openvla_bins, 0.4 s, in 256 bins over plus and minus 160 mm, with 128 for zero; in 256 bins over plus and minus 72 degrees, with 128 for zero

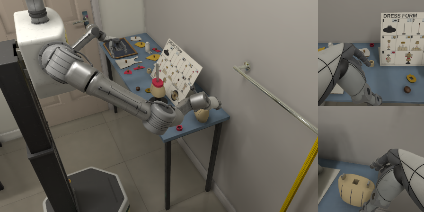R 258 4 1532, -16 33 93, 94 -22 25, 102, tips 9 -8 133, 25 108 136, 6 112 135, -12 112 131. L -259 -344 1839, 36 90 23, -73 43 -53, 53, tips 11 -3 134, 17 -98 135, 7 -47 80, -11 -43 71. Base. Camera 1916, -1 -77 -64

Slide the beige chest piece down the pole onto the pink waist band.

125 134 149 129 129 128 250 128 128 128 128 128 128 128 128 128 128 128 128 128 128 128 128 128 128 131 128 128 128 128 128 128 128 128 128 128 128 128 128 128 128
